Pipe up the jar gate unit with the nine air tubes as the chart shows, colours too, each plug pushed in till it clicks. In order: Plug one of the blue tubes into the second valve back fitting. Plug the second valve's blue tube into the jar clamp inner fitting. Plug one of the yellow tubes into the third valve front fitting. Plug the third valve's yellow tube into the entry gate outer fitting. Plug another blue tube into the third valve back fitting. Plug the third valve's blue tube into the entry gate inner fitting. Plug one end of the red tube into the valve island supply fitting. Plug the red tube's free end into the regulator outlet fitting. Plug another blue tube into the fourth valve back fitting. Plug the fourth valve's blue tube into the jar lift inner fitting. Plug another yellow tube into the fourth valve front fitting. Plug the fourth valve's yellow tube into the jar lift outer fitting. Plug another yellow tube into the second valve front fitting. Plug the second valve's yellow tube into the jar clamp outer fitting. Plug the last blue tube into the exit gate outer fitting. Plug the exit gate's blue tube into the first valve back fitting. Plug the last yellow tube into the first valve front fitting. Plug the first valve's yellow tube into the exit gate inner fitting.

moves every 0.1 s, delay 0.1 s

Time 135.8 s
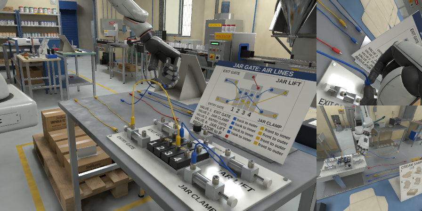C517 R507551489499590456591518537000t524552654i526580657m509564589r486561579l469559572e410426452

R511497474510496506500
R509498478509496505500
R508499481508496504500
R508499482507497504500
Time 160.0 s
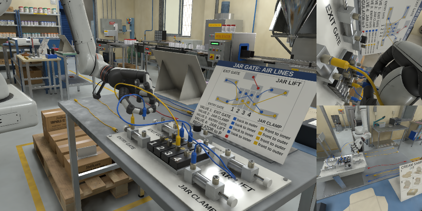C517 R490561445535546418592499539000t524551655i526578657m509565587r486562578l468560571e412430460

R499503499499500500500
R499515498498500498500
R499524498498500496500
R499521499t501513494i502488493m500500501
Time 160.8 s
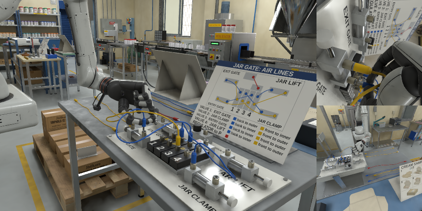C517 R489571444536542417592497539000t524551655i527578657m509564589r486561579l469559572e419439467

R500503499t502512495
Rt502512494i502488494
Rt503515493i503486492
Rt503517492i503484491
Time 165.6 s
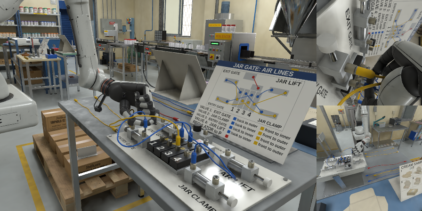C517 R490572445536543417592497539000t522552655i526578658m509565588r485562578l468560571e420440468

R495498503m500499501
R496500502
R498501500
R500503499
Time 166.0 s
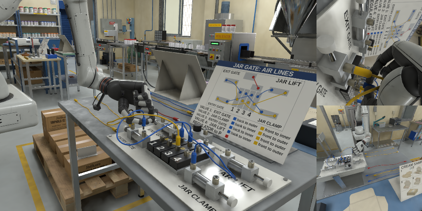C517 R489571446536542417592497539000t523552655i528578658m509564588r485562578l468560571e419439468

R500503499
hold
R499501499t504515493i502485491r500499501l501500501
Rt504517491i502483489
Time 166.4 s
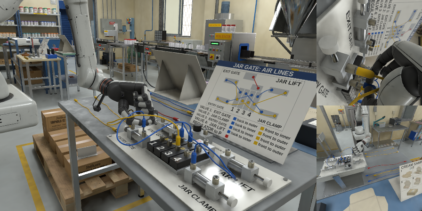C517 R489572446536542417592497539000t522552655i528578658m509564588r485562578l468560571e419440469

Rt505520490i501480488
Rt505522488i500479486
Rt505520490i504480488
Rt504516493i503484491m500501499r500501498l500500499
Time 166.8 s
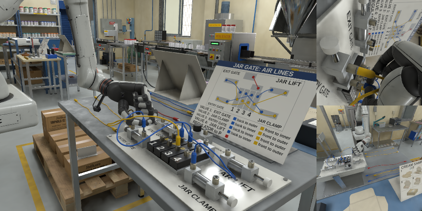C517 R489572446536542417592497539000t521552655i526578658m509564588r485561580l469560572e419440469

Rt505514493i503486491
Rt504513494i503487492r500500499
Rm500499501l501500501
R499499499t504515493i502484491r500500501
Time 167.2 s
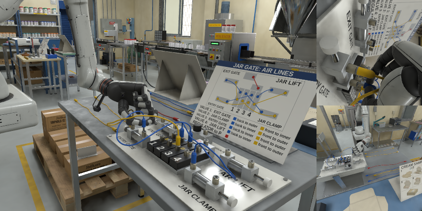C517 R489572446536542417592497539000t522552655i527578658m509565587r485562578l468560571e419440469

R499497499t505518491i503482489
R501497498
R502498497t504513493i503487492m500501500r500500499l501500500
R501499497t504513494
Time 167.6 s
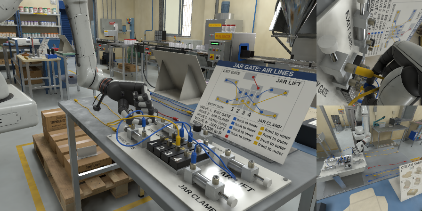C517 R489571446536542417592497539000t522552655i526578658m509564588r486561579l468560572e419440468

R500499498
hold
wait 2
R500500498
R500501498
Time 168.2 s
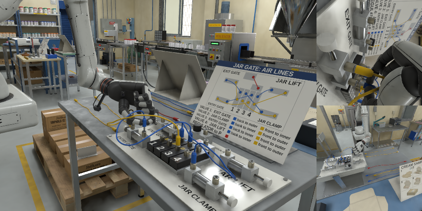C517 R489571445536542417592497539000t522552655i527578658m509565588r486561579l469560572e419439468

R499502498
R499503499
R499504499
hold
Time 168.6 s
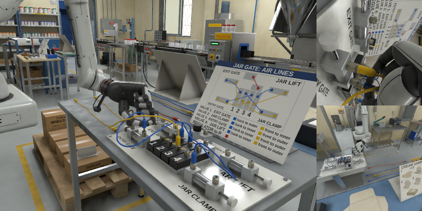C517 R489572445536542417592497539000t522552655i527578658m509565588r486561579l469560572e420440468

R500501499t504514493i502485491
Rt504517492i502483490m500499501
Rt505519490i504481488
Rt505521489i502479486
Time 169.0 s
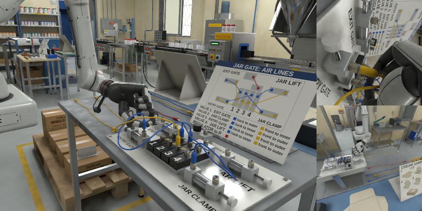C517 R489573445536542417592497539000t522552655i529578658m509564589r486561579l469560572e420441468

Rt505523487i497478485
Rt507525486i504474483
Rt506523488i505477485m500500499
Rt507525486i506475482
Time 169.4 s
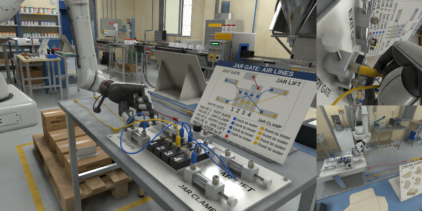C517 R489573445536543417592497539000t521553655i526578659m509564589r486561579l469560572e420441468

hold
hold
R500503499
R499506499
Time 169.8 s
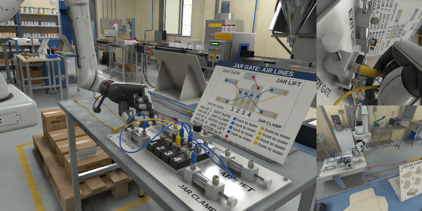C517 R489573445536543417592497539000t521553655i526578659m509564588r486561579l469560572e420441468

R499508499
R498509498
R498510498
R498511498
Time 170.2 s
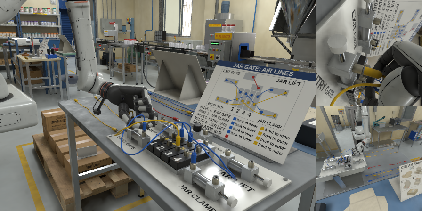C517 R489575445536542417592497539000t520553655i526578659m509564588r486561579l469560572e421443470

R498508498
hold
hold
R499503498500500500500
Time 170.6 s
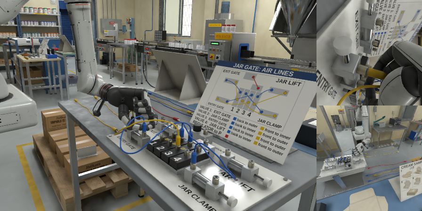C517 R489576445537542417592497539000t520553655i526578659m509564588r486561579l469560572e422444471

R500499499
R500496499
R500495500
R500495500
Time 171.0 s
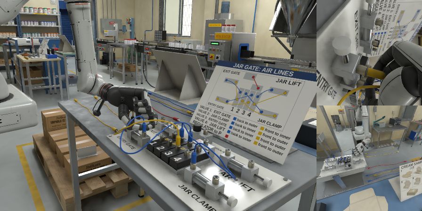C517 R489576445536543417592497539000t521553655i526578659m509564588r486561579l469560572e422443470

hold
hold
hold
hold
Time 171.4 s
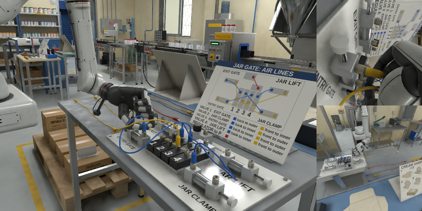C517 R489575445537542417592497539000t522552656i526578659m509564588r486561579l469560572e421443470

hold
R499503499
R498507498
R498508498
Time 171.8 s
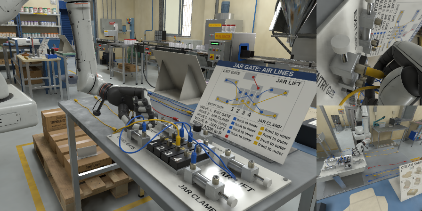C517 R489576445537542417592496539000t521552656i526578659m509564588r486561579l469560572e422443470

R498508498
hold
hold
hold
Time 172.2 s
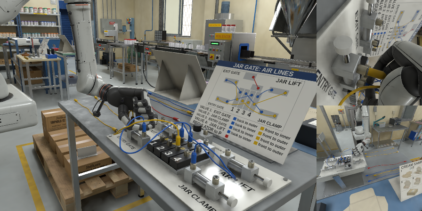C517 R489576445537542417592496539000t520553655i526578659m509564588r486561579l469560572e422444471

hold
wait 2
R499505498t507522488i505477485m500500502r500500501l501499501
R499502499500500500500t506510494i503490492m500499508r500500504l501500504
R500501499t505496498i500506496m500498512r500497511l501498506
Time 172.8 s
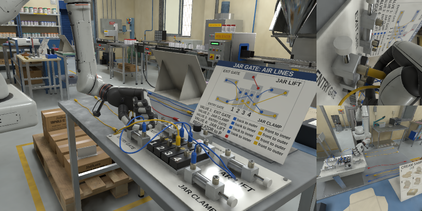C517 R489576445537542417592496539000t520553655i526578659m509564589r486561579l469560572e422444471

R500500500t504491500i499511498m500499512r500496511l501497507
R498499504t503490500i497512499m499500509l501498505
R495496507i498507501m500500503r500499504l500499502
R492490513t500498500m500500502r500500503l500500502
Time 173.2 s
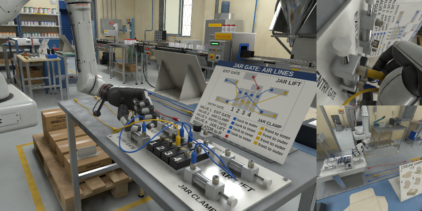C517 R489576446537542417592496539009t525545655i525588656m509562603r486557591l470556580e422444471

R490482519t500501500i500499500l500500502
R489470520501500501500i500499500l500500502
R491459520501498501500l501500502
R499456523502497501500
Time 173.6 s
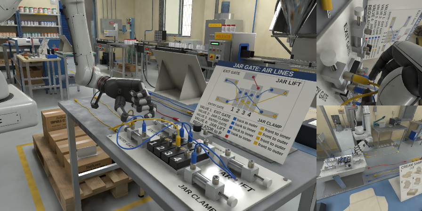C517 R486568454538542418592496540011t525543654i525590656m509562605r486557594l469556582e413438471

R509461527502497502500l501499502
R519472533502496503500
R526484540502496503500
R530494542502495502500
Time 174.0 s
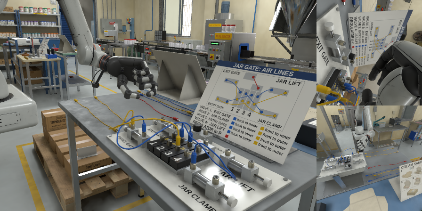C517 R489552466541546421589497545011t525544654i525590656m509562605r486557594l470555584e404427463

R532500542503494502500
R531505540504494502500
R530508540504494502500
R527515538504494502500
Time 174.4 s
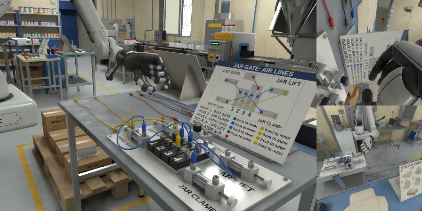C517 R503552485544549425586499551011t525544654i525590656m509562605r486557594l470555585e408432467

R525522537504494502500
R522530534504494501500
R519536531504494501500
R515541527504494501500
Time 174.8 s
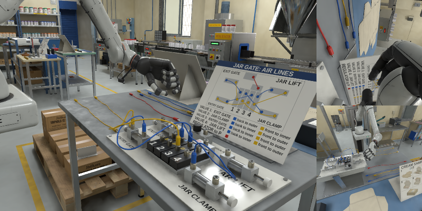C517 R515562502547554430583501556011t525544654i525590656m509562605r486557594l470555585e416443475

R512542523503495501500
R508538518503496501500
R505528513502497500500
R502514507
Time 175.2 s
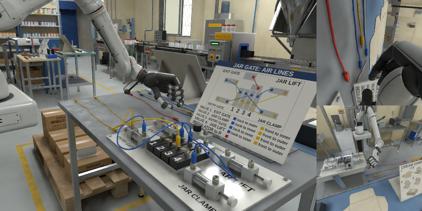C517 R521579513550557434579501561011t525544654i525590656m509562605r486557594l470555585e423457483

hold
R500500499
R500500498501499500500
R500500498
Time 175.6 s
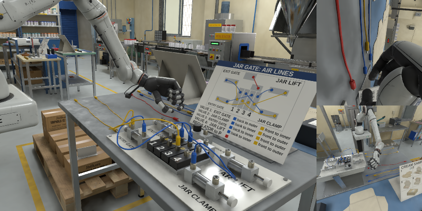C517 R522583515551557435579500562011t525544654i525590656m509562605r486557594l470555585e424461485

hold
R500500498
R500507496500499500500
R501515493500498500500
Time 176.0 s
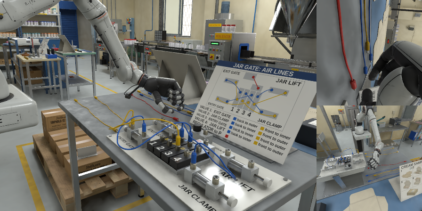C517 R522583514551557436578500562011t525544654i525590656m509562605r486557594l470555585e424460484

R501517493
R500514496
R500510499500500500500
R500507499
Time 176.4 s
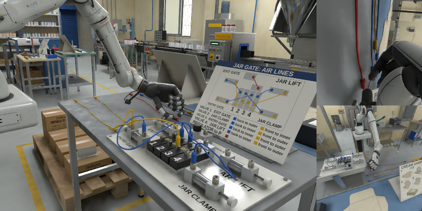C517 R523590512552557437577500564011t525544654i525590656m509562605r486557594l470555585e426464485

R500504499
R499503499
R499502499
hold
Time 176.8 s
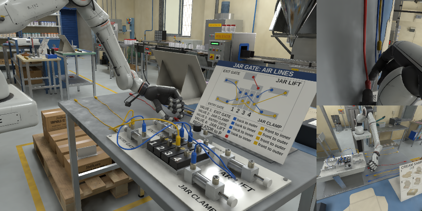C517 R523593513552557436577500564011t524544654i525590656m509562605r486557594l470555585e426466486

Rt501500501
hold
Rt501502501i500497500
Rt501504500i500495500
Rt501504500
R499501498t501504500i501495500
R499501498i501495500
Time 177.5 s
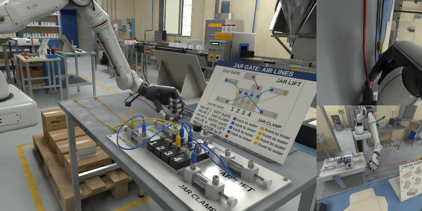C517 R523592513552557437577500564006t523547654i525587657m509562605r486557594l470555585e426466486

Rt501503500i501495500
Rt501503500i501495500
Rt500503500i500494500
Rt500504500i500494500
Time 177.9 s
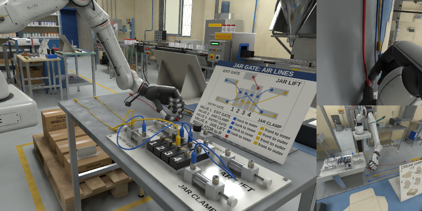C517 R523592513552557437577500564000t524550655i526581657m509562605r486557594l470555585e426466486

Rt501503498i501496497r500500499
Rt502511494i503488493m500500497r500500496l500501497
Rt503519489i504481487m500499495l501500496
R499501498t503521488i504479487r500500496l501501496
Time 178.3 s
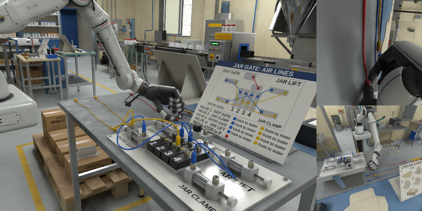C517 R523592513552557437577500564000t524552654i527580656m509562603r486557592l470556583e426466486

R498498497t503522489i503478487m500500495r500500496l501501496
R498492497500500501500m500500495r500500496
R500478497502500501500t504520489i504479488m500500496r500501496l500501497
R501465496505499502500t503517491i503483490m500500496r500501496l500501497
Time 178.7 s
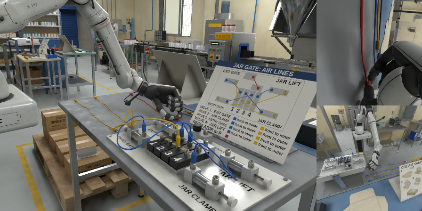C517 R522590512552558437577500564000t524552654i527580657m509561596r486557587l470557578e426465485

R501455494510498505500t504519490i504481489m500500496r500501496l500501497
R502448492514498507500t503517491i501483490m500500496r499501496l500501497
R503447489516498509500t503519490i499481488m500501497r499501497l500501497
R503453486516498510500t504521488i504480487m500502498r499502497
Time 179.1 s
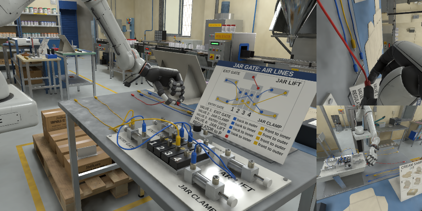C517 R523571511549570449575495566000t524552655i526579657m509561592r486558582l469559574e422447474

R506458479516499510500t504522487i504479486m500502498l500501499
R508463472515499510500m500502498r500502499
R509472465515500511500i502478486m500501499
R510478460515500512500
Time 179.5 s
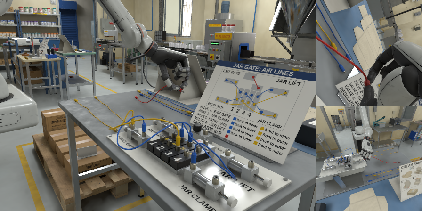C517 R525555502540586468574490566000t524552654i528580657m509564589r486560580l469560572e416431456

R510487458514501512500
R511492456513501513500
R510497456513501513500
R511497456514501513500
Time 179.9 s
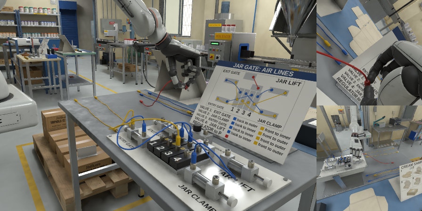C517 R528551485523597487577490563000t524552654i527579657m509564589r486561580l469560572e415426442

R511498456513501513500
R511499456513500513500
R510499456513500513500
R510498454513500513500
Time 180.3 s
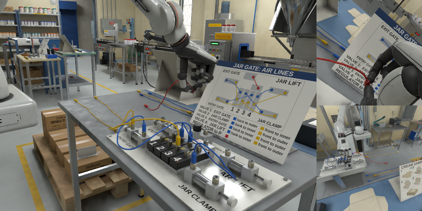C517 R531550468504600507579492561000t524552654i527579657m509564589r486561580l469560572e421428431

R511498453513500513500
R511500451513500513500
R512504449513500512500t505522488
R512511448513500512500
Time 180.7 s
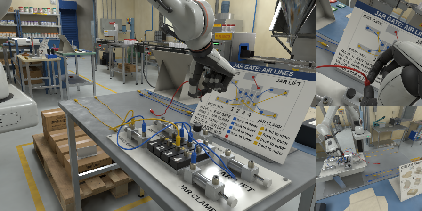C517 R535550448486595527580495560000t524552654i527579657m509564589r486561580l469560572e432436419

R510523456512500513500
R508534466511499512500
R505536481508499509500
R501532492505499507500
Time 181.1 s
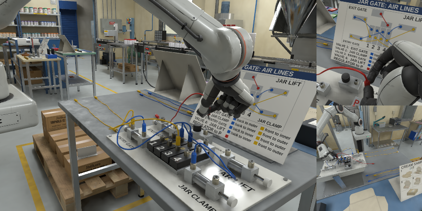C517 R538560431469585543580498560000t524552655i527579657m509564589r486561580l469560572e446455405

R499518500502499503500
R499506501
hold
Rt504519490i502482489r500501499l500500499
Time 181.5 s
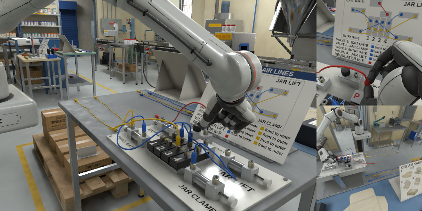C517 R538567431465582545579500561000t524552655i527579657m509564589r486561580l469560572e451466402

Rt504515492i502486491m500501498r499502498l500501498
Rt503511495i499489494
Rt503510495i498490494m500500499l501500500
R498498501m500499501
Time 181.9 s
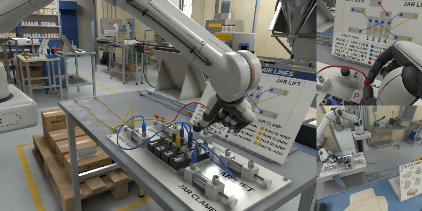C517 R538567431465582545579500561000t525552655i526579657m509565587r485562578l468561571e451466402

Ri502491495r500499501l501499501
R498499501
hold
hold
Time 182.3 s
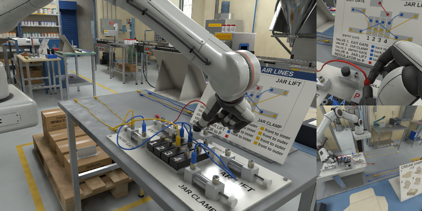C517 R538567431465582545579500561000t526551655i527579657m509564588r485561579l468560572e450465403

hold
hold
hold
R498508499502500502500
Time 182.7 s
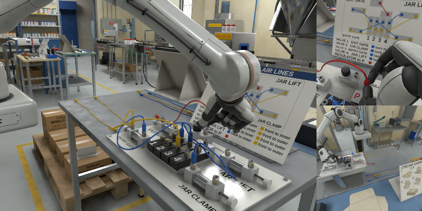C517 R538567431465582545579500561000t526551655i527579657m509564588r485561579l468560572e450465403

R497516499503500503500
R498517499t501512494i501490495m500500501
R499510500
R498506500t501511494
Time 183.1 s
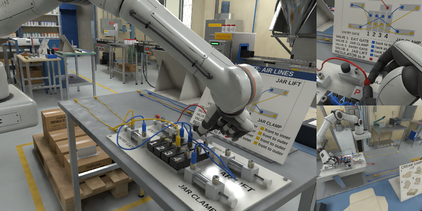C517 R538573431463580547579501561000t526552655i526579657m509564589r485561579l468560572e452471401

R498504500i502491495
R499503500
R499503500
hold
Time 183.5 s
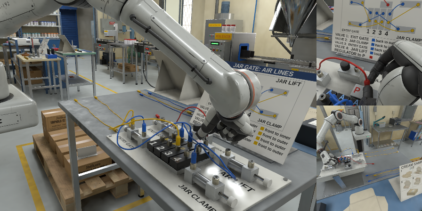C517 R537575431463580547579500561000t526552655i526579657m509564589r485561579l468560572e453472401

hold
R499499500
hold
hold
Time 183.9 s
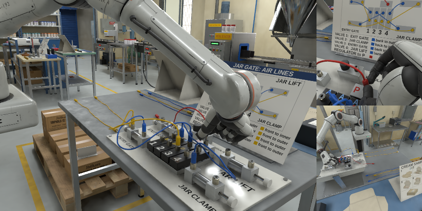C517 R538575431463580547579500561000t526552654i526579656m509564589r485561579l468560572e453472401

hold
R499501500
R499502500
Rt501512495i502489495
Rt501514493i502487493
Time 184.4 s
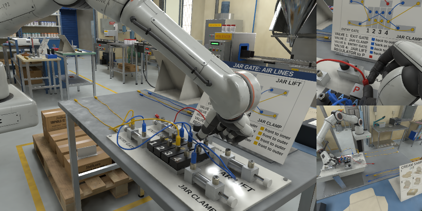C517 R538576431463580547579500561000t526552654i526579656m509564589r485561579l468560572e453473401

Rt501517492i503484492
Rt502519490i504482490
Rt502521489i503480488
Rt502523487i504478486
